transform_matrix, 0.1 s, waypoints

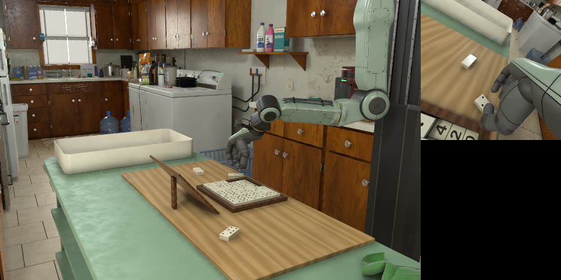R 461 -135 47, 15 4 -99, 21 -98 -1, 16, tips 22 32 129, 23 81 131, 8 52 89, -13 48 79. Camera 816 1125 446, -20 -95 -22, -98 21 0
matrix: 0.967 0.206 0.148 0.461 0.202 -0.978 0.043 -0.135 0.154 -0.012 -0.988 0.047; gripper: 0.016; thumb: 0.022 0.032 0.129; index: 0.023 0.081 0.131; middle: 0.008 0.052 0.089; ring: -0.013 0.048 0.079

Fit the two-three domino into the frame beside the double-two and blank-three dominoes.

matrix: 0.892 0.429 0.144 0.463 0.422 -0.903 0.080 -0.137 0.164 -0.010 -0.986 0.047; gripper: 0.017; middle: 0.007 0.052 0.089; ring: -0.013 0.048 0.078
